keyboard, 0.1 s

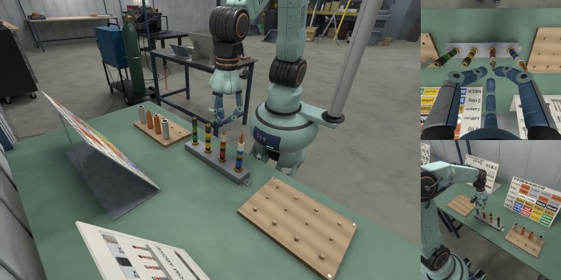R 44 301 569, -1 100 0, 26 0 -97, 17, tips 0 -16 146, 14 8 146, -14 8 147. Base. Camera 496, 1 56 83, 100 -2 0

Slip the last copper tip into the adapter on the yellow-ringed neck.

> a13 r2 w15 e1 x1
